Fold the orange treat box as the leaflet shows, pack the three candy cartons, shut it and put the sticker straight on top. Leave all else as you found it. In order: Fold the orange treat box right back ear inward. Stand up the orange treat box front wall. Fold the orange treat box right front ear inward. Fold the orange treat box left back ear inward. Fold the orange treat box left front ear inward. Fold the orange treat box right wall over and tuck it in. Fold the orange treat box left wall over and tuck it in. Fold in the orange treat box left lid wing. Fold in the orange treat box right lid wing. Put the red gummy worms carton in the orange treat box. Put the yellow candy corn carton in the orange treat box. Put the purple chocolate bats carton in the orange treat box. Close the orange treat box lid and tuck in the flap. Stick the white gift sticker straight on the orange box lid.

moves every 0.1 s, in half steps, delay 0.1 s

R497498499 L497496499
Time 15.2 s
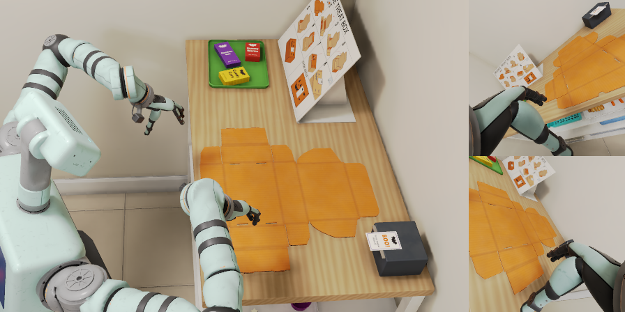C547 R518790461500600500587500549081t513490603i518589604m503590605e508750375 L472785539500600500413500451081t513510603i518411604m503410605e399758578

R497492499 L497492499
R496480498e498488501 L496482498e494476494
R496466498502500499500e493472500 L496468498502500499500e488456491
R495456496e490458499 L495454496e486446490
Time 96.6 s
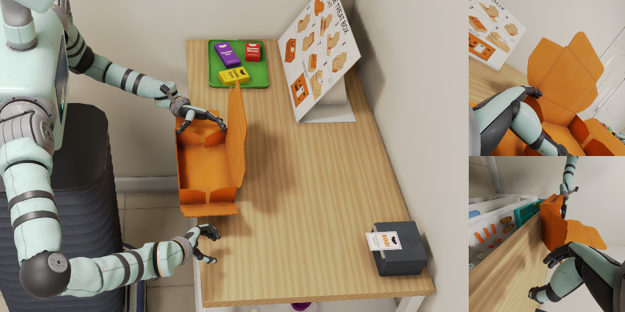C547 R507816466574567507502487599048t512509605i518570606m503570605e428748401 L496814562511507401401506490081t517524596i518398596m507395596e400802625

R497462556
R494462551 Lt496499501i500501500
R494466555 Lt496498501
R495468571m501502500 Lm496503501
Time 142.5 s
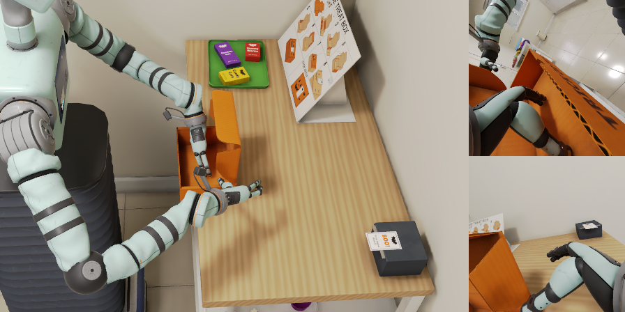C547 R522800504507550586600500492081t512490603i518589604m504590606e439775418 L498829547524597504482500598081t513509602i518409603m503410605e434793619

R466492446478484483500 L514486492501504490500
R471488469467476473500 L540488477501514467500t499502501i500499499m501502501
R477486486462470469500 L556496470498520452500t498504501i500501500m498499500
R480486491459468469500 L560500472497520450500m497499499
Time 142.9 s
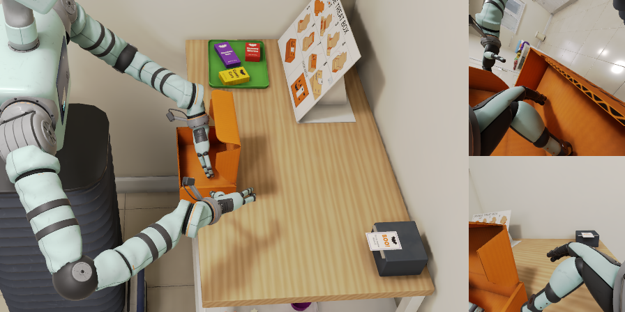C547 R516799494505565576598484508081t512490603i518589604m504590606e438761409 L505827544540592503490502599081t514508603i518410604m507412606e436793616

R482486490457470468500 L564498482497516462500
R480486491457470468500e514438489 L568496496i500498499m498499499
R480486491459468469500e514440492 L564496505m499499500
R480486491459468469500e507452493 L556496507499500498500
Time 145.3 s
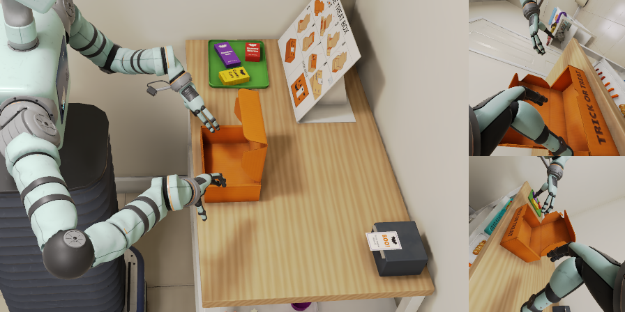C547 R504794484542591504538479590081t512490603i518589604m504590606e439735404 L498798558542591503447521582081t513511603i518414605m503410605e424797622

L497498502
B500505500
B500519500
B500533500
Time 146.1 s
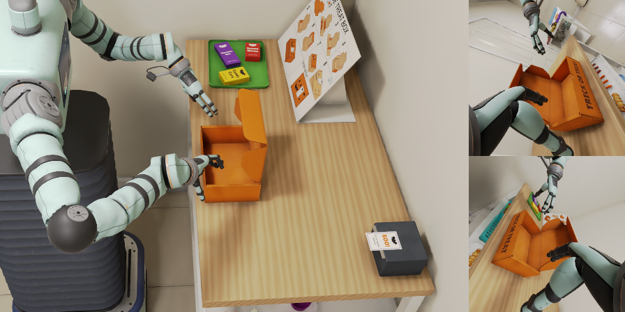C547 R503793504542591503538479590081t512490603i518589604m504590606e437735422 L496798578542591503447522582081t513511603i518414605m503410605e423797640

hold
hold
hold
hold
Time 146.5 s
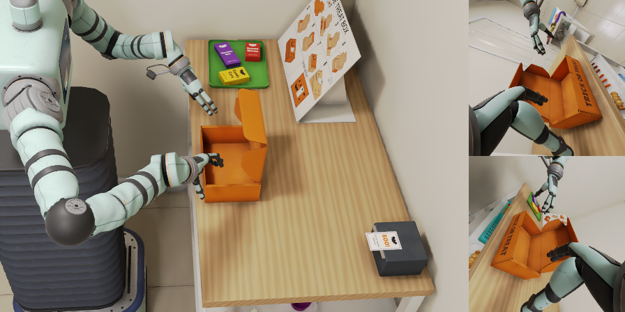C547 R503795499542591505538478590081t512490603i518589604m504590606e437735421 L497798573542591504447521582081t513511603i518414605m503410605e423797639

hold
hold
hold
hold
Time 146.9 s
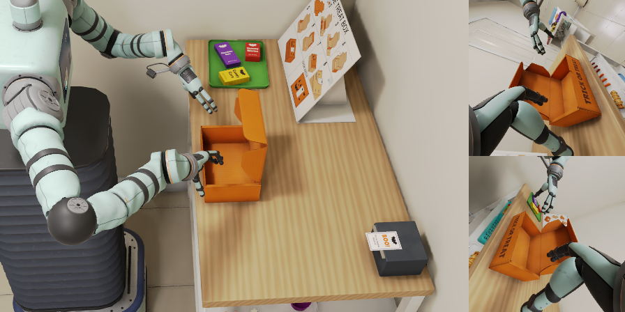C547 R503794502542591504538479590081t512490603i518589604m504590606e437735421 L496798576542591503447522582081t513511603i518414605m503410605e423797640

hold
R499498453 L519502549500486504500t500495501i500503500m500506500
R499498416 L539506601498472508500t500489501i500503500m500511500
R499496442499502498500 L546506615496468509500t500492501i500502500m500511500
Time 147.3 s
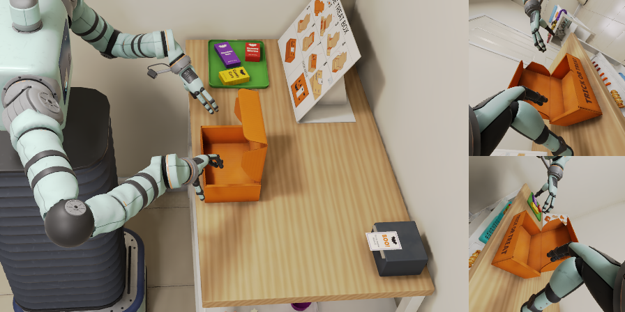C547 R503794497542591504538478590081t512490603i518589604m504590606e435732420 L499798579540591506443520580081t513510604i518415606m503411605e422796641

R498496482 L546508615498466508500t500494500i500499499m500505500e496486528
L547508614501466509500t499497500i500497499m500503500e499486522
L549508613501466509500i500496498e507482522
L548506611499468510500t500496501m500502500e513480520
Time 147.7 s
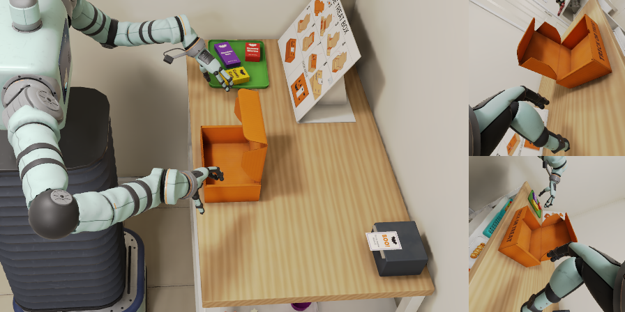C547 R503794489542590504538478590081t512490603i518589604m504590606e431726419 L510801608530595514422516560066t513500604i518421607m504421605e422791650

L546508612499468510500t500499500i500494498m500501500
L547506614501466509500i500497498
L547506614501466509500
L547506614501466509500t500501500i500498499
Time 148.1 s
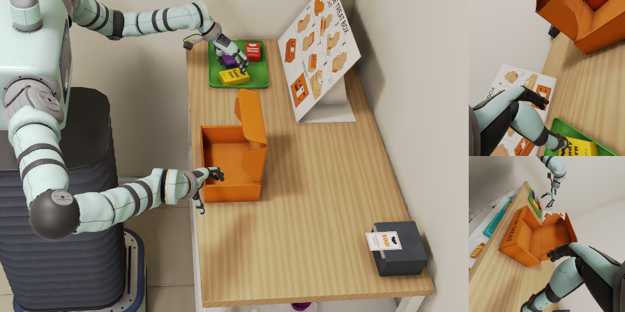C547 R503794489542591504538479590081t512490603i518589604m504590606e431726419 L521803633518597519408510539065t513498605i517420607m504423605e426786654

L549508613500466507500
L548510611500468507500i500497498
L546514612501470509500t500499500i500493498
L546528608501474506500t500494500i500496499m500502500
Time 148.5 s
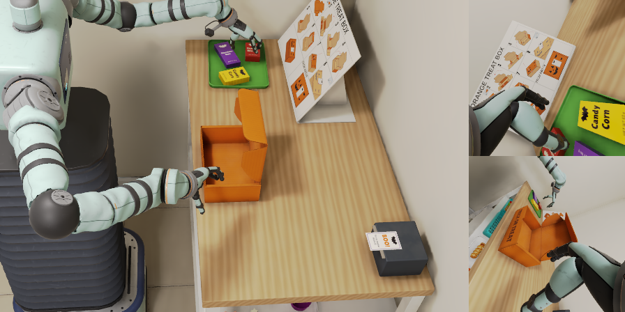C547 R503794489542591504538479590081t512490603i518589604m504590606e431726419 L530805656508598520402504518065t513499605i517421607m504423605e433780655

L540538595500482504500t500490500i500499500m500503500
L521526557501490502500t500489500i500502501m500504500
L504506518t500505500i500498499m500498500
L498498501
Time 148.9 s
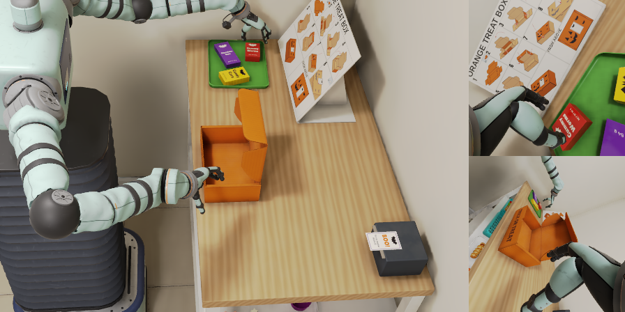C547 R503794489542591503538479590081t512490603i518589604m504590606e431726419 L538812675500598520400500503054t513490605i517420607m504426605e443771653

Li500499499
L497504499i500502499
L499532506
L499560510502502499500i500503500
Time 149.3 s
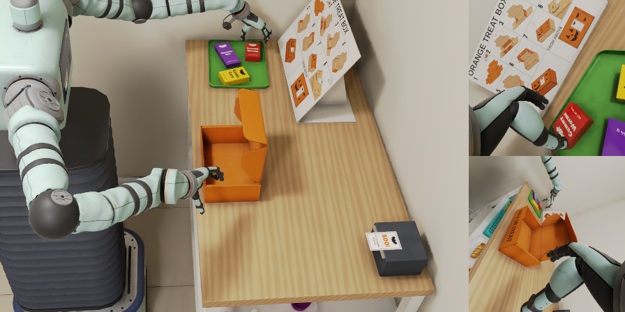C547 R503794489542591504538479590081t512490603i518589604m504590606e431726419 L538814676501598521400500503065t513499605i517420606m504422605e444772652

L498558508t500497500i501500500m500501500
L497542502t500500499i500501500m499500500
L497520499t500498500i500502500m500501500
Lt500502500i500501500m500499500
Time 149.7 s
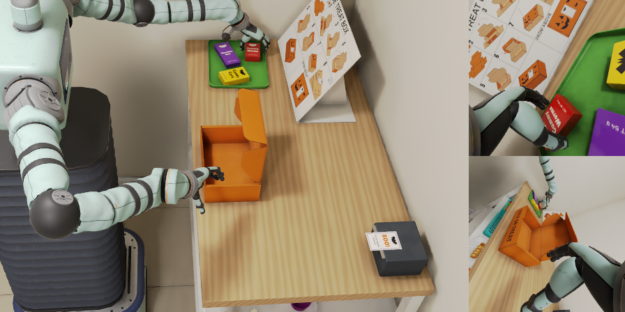C547 R503794489542591504538479590081t512490603i518589604m504590606e431726419 L538825677502598521400501504063t513498604i517422605m503423605e445773650

L497502499501500502500t500495500i500504500m500506500
Lt500490500i501510500m500511500
Li501512500
Lt500496500i501512500m500505500
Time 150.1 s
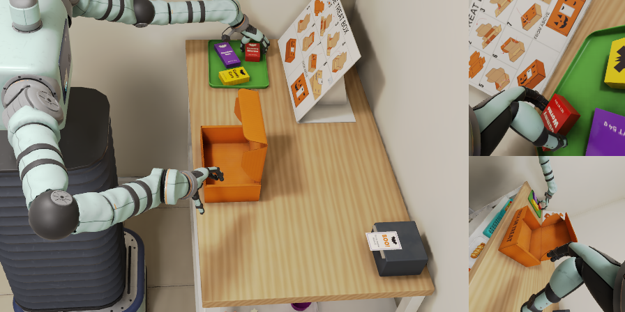C547 R503794489542591504538479590081t512490603i518589604m504590606e431726419 L538825677502598522400501504053t513492605i517423605m503430605e445773650

Lt500502500i500506500m501500500
Lt500499500i500499500m500501500
Lt500494500i500502500m500502500
Lt500491499i500505500m500503499
Lm500504499
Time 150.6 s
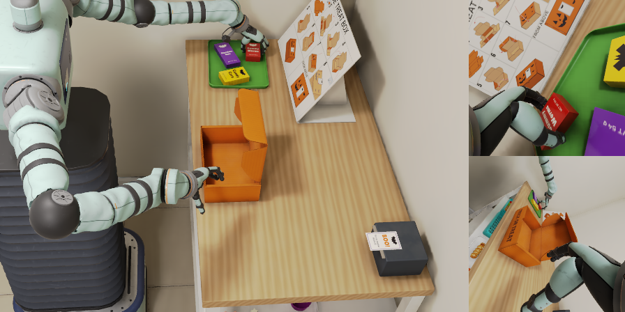C547 R503794489542591504538479590081t512490603i518589604m504590606e431726419 L538826677501598522400500504047t513490605i518431605m503431605e445773650

Lt500492499i500506500m500505499
hold
hold
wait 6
L496458493
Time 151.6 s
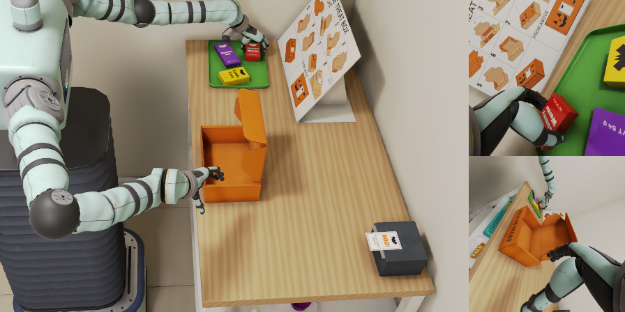C547 R503794489542591504538479590081t512490603i518589604m504590606e431726419 L538826677501598522400500504046t513490604i518432605m503432605e445773650

L493422481
L487412456500498500500
L479418433
L470444413500498500500
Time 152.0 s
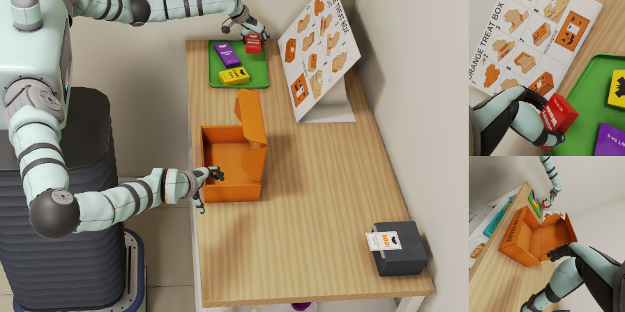C547 R503794489542591503538479590081t512490603i518589604m504590606e431726419 L537811670501598522400500503046t513490604i518432606m503432605e441774653

L462472397498496501500
L458486390
L456492391498498501500
L455494389498498501500e489542455
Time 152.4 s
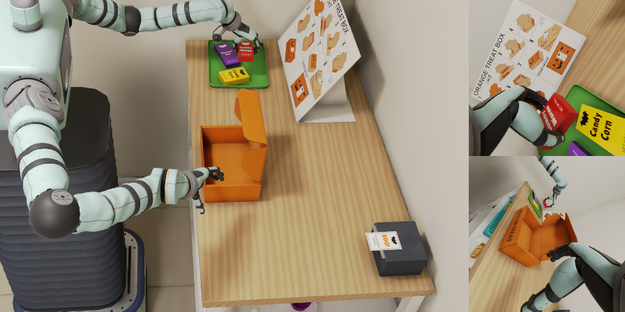C547 R503794489542591504538479590081t512490603i518589604m504590606e431726419 L527805645501598522400501501046t512490604i518432606m503432605e435784649

L456494388501496502500
L456494388
L456492388498498501500
L456494391498498501500
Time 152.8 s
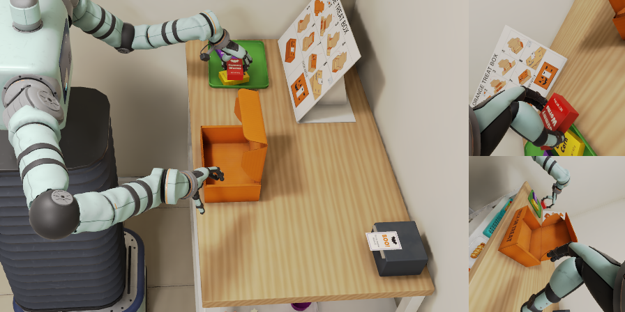C547 R503794489542591504538479590081t512490603i518589604m504590606e431726419 L519804623500597522400501499046t512490604i518432606m503432605e434790640

L456494391498496501500
L456492391
L456492391500498500500e506510445
L456492391501498502500e520494471
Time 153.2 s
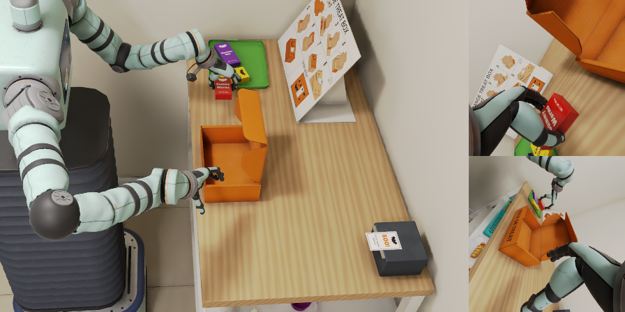C547 R503794489542591504538479590081t512490603i518589604m504590606e431726419 L509803595500598522400501497046t512490604i518432606m503432605e433797622

L459494392499498503500e529484475
L470496391498496501500e530486453
L483498388e524490429
L500502387e527484418
